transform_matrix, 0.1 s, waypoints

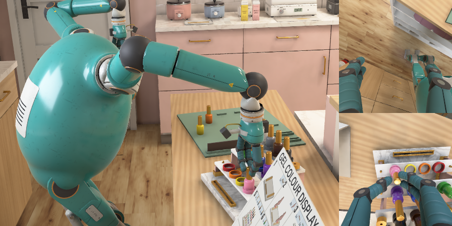R 260 -668 132, 2 7 -100, 14 99 7, 14, tips 0 -16 146, 12 14 147, -12 17 147. L 265 349 218, 0 0 -100, 0 -100 0, 126, tips 0 75 145, 12 -74 147, -12 -74 147. Base. Camera -430 -1718 750, 38 86 -34, 91 -42 -4
right matrix: -0.990 0.141 0.022 0.260 0.143 0.987 0.072 -0.668 -0.012 0.075 -0.997 0.132; gripper: 0.014; thumb: 0.000 -0.016 0.146; index: 0.012 0.014 0.147; middle: -0.012 0.017 0.147
left matrix: 1.000 0.000 -0.001 0.265 0.000 -1.000 -0.002 0.349 -0.001 0.002 -1.000 0.218; gripper: 0.126; thumb: 0.000 0.075 0.145; index: 0.012 -0.074 0.147; middle: -0.012 -0.074 0.147
base: 0.000 0.000 0.000

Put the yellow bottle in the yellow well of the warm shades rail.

right matrix: -0.990 0.142 0.023 0.259 0.143 0.987 0.072 -0.667 -0.012 0.074 -0.997 0.143; gripper: 0.034; thumb: 0.000 -0.026 0.146; index: 0.012 0.026 0.146; middle: -0.012 0.025 0.146
left matrix: 1.000 0.000 0.000 0.265 0.000 -1.000 -0.002 0.350 0.000 0.002 -1.000 0.218
